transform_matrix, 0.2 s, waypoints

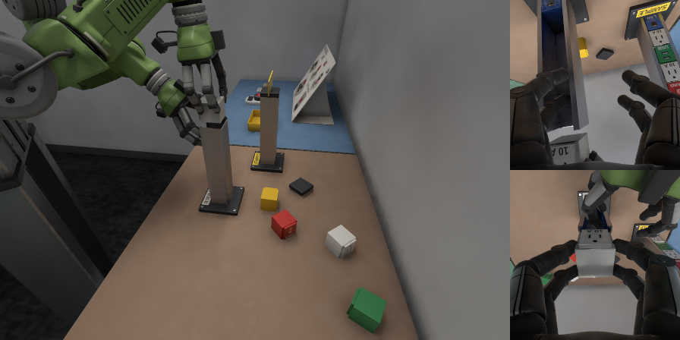R 312 -163 297, 10 -7 -99, 64 77 1, 39, tips 18 -27 146, 18 28 146, -18 27 146, -18 -27 146. L 327 -108 205, 55 -47 -69, 76 63 17, 64, tips 18 40 147, 18 -40 147, -18 -40 147, -18 40 147. Base. Camera 127 -647 492, 42 68 -60, 85 -52 -1
right matrix: -0.764 0.638 0.098 0.312 0.634 0.770 -0.073 -0.163 -0.122 0.006 -0.993 0.297; gripper: 0.039; thumb: 0.018 -0.027 0.146; index: 0.018 0.028 0.146; middle: -0.018 0.027 0.146; ring: -0.018 -0.027 0.146
left matrix: -0.351 0.758 0.550 0.327 0.615 0.630 -0.475 -0.108 -0.706 0.172 -0.687 0.205; gripper: 0.064; thumb: 0.018 0.040 0.147; index: 0.018 -0.040 0.147; middle: -0.018 -0.040 0.147; ring: -0.018 0.040 0.147
base: 0.000 0.000 0.000

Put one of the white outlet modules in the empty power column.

right matrix: -0.764 0.638 0.093 0.312 0.633 0.770 -0.078 -0.163 -0.121 -0.001 -0.993 0.297; gripper: 0.023; thumb: 0.018 -0.005 0.138; index: 0.018 -0.006 0.133; middle: -0.018 -0.006 0.133; ring: -0.018 0.006 0.133
left gripper: 0.065; thumb: 0.018 0.041 0.147
